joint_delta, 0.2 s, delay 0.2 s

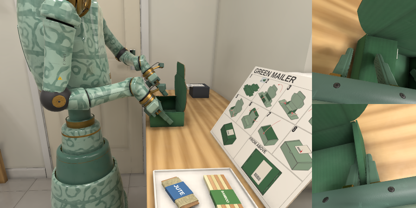R joints -12 4 -25 113 -10 -69 56, 391 -145 29, 69 -8 -72, -12 -99 0, 9. L joints 42 38 -79 118 31 -76 103, 422 82 88, 58 -28 -76, -13 -96 25, 44. Torso joints 384. Base. Camera 188 -922 346, 17 94 -29, 98 -18 0

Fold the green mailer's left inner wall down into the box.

R498502496485470527516491 L465416456443386354533501 B500500500
